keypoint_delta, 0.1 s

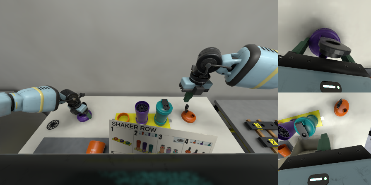R 240 357 307, -1 100 0, 100 1 1, 0. L -407 606 367, 0 100 1, 94 1 -33, 95. Base. Camera 616, 0 71 71, 100 0 0

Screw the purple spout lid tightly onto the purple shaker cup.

R500500500496500500505500500 L501493500483500506515500494 B500500500
